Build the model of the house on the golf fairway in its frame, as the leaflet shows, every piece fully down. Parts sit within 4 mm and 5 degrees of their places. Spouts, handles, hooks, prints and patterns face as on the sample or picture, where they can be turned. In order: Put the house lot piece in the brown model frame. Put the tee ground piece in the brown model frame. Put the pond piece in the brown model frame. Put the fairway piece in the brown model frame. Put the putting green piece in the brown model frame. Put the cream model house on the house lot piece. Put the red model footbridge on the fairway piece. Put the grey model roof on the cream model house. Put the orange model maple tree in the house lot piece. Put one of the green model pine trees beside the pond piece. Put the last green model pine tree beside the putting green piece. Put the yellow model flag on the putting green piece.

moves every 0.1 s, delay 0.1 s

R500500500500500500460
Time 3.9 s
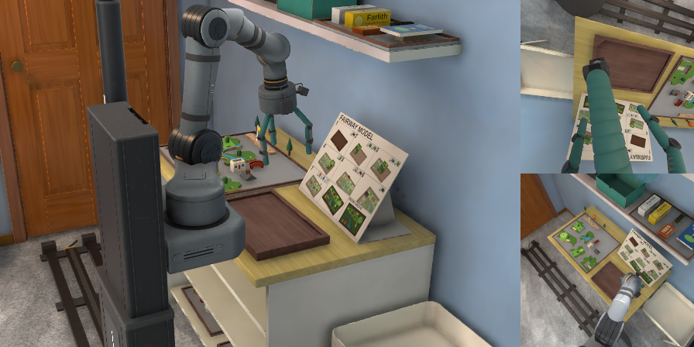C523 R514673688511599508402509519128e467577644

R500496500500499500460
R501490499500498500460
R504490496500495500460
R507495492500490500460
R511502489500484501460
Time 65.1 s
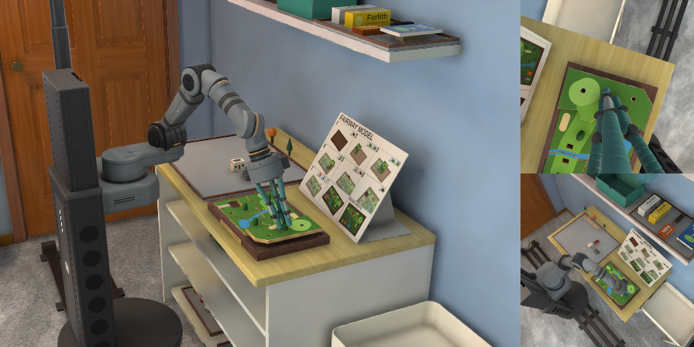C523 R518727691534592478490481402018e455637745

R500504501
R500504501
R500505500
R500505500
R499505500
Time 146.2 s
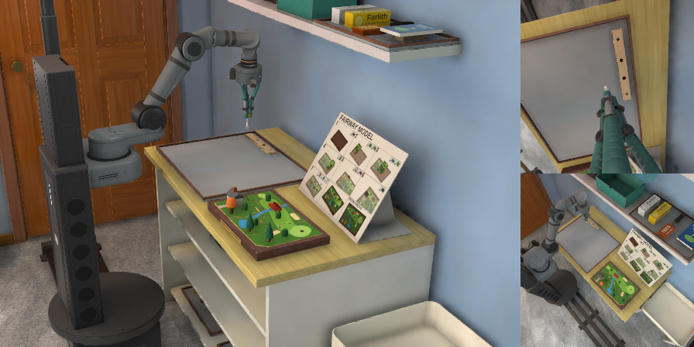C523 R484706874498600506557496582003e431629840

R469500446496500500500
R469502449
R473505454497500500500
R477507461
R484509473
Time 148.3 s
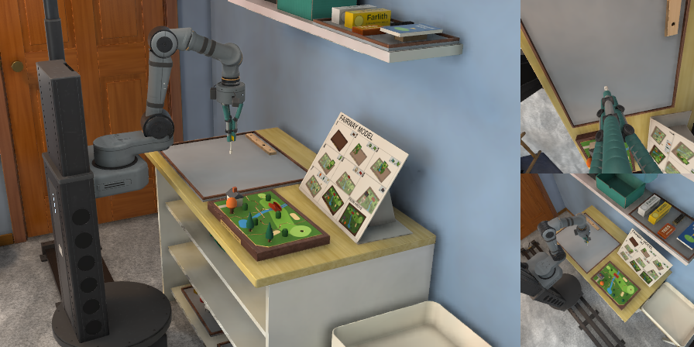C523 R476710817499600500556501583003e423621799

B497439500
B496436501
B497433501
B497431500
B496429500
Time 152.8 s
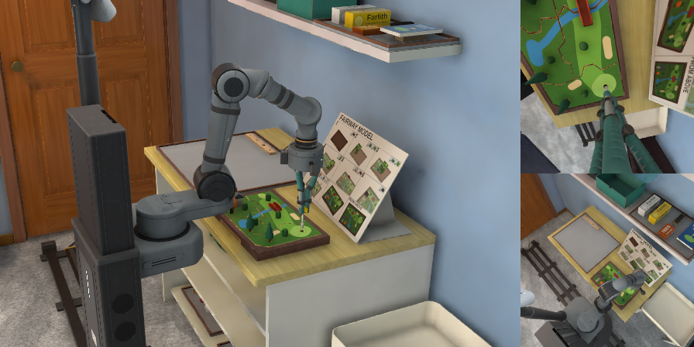C523 R531720698499600500556501583003e479622684

R499505499
R500504500
R500504500
R500505500
R500505500
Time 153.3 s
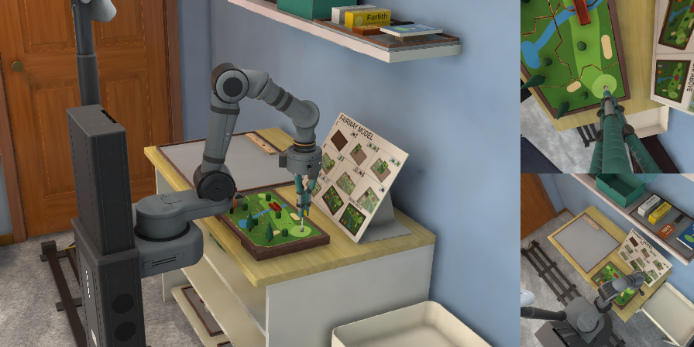C523 R531722698501600500558500581003e479622685

R500505500
R500505500
R500505500
R500505500
R500505500
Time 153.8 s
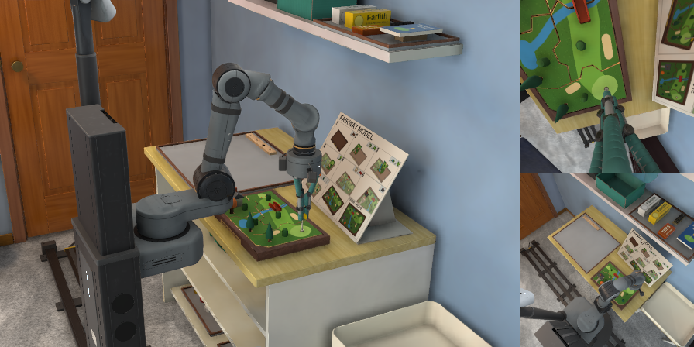C523 R531725698501600500558500581003e480622685

hold
hold
R500502500500500500513
R500501500
R500500501
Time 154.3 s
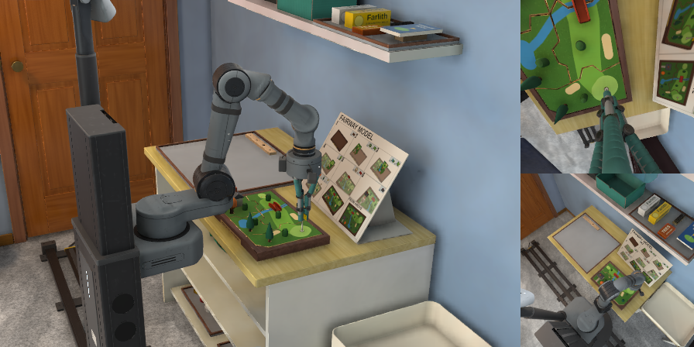C523 R531725698501600500558500581006e481622685

hold
R500499500
hold
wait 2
R500497500
R500492500
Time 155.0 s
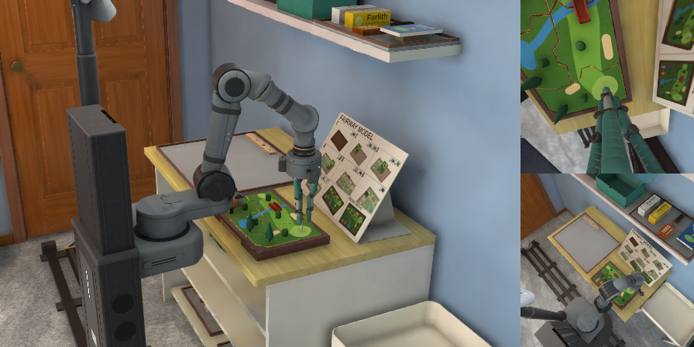C523 R531725698501600500558499581019e480622685

R500483500
R500476500500500501540
R500475500500500501540
R499479500500500500540
R496484498500500500540
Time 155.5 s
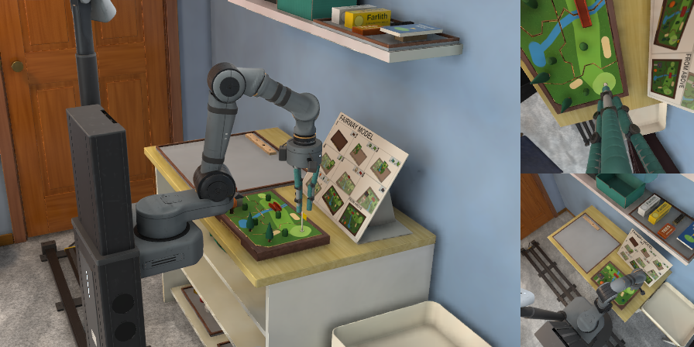C523 R530715698501600500558500581030e476621683

R493486497500500500536
R488482496
R483476495
R480472493
R479471493500500501500
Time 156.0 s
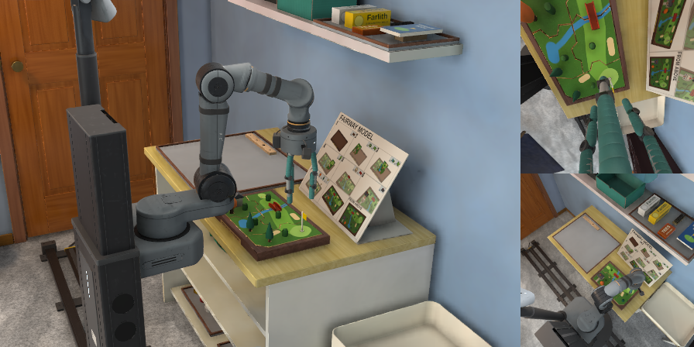C523 R525705696501600500558499581069e468621681

R482474494
R486480495e488501499
R492488497
R496495499
hold
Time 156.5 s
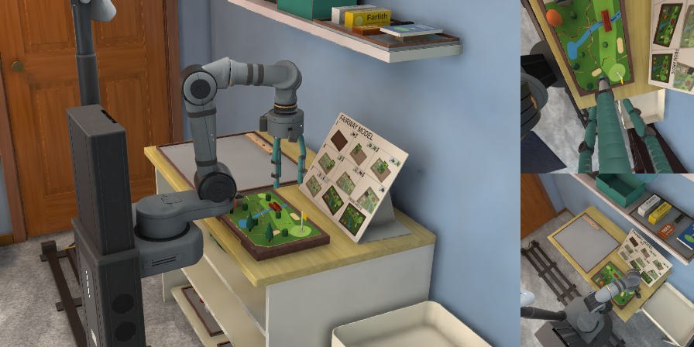C523 R517693693501600501558499581070e459621678

hold
hold
hold
hold
hold
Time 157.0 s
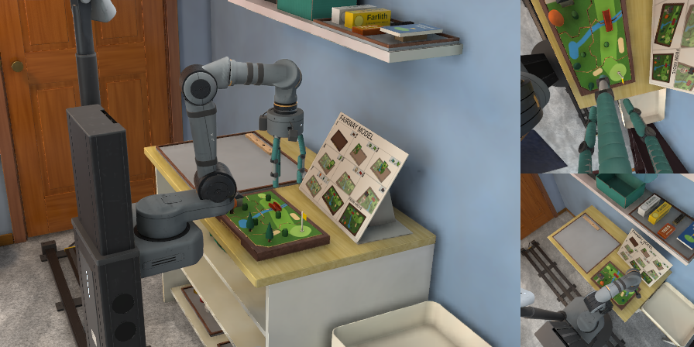C523 R516693693500600500558499581070e459621678

hold
hold
hold
hold
hold
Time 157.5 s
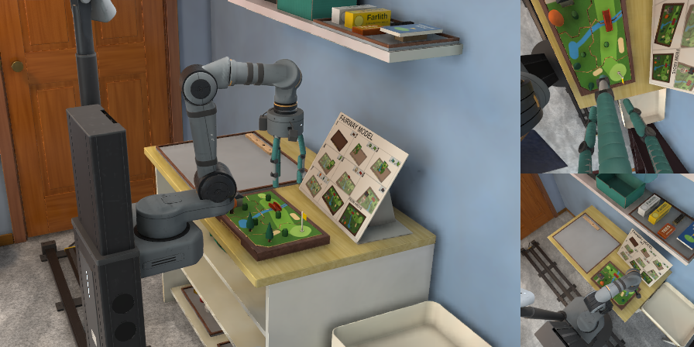C523 R516693693500600500558500581070e459621678

done
